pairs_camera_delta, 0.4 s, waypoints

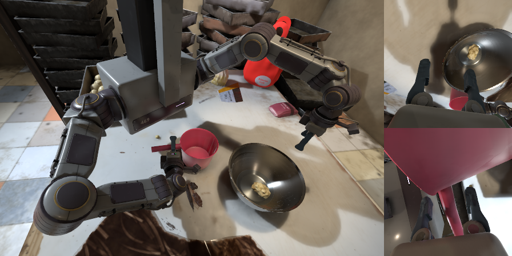R -72 71 669, -10 -61 79, -5 80 60, 60. L 374 40 579, -9 68 72, -63 53 -57, 62. Base. Camera 638, 9 -69 -72

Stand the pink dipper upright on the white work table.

R: position x=+3 y=+11 z=-23 rotation rx=+0.0 ry=+0.0 rz=+0.0 | L: position x=+0 y=+0 z=+0
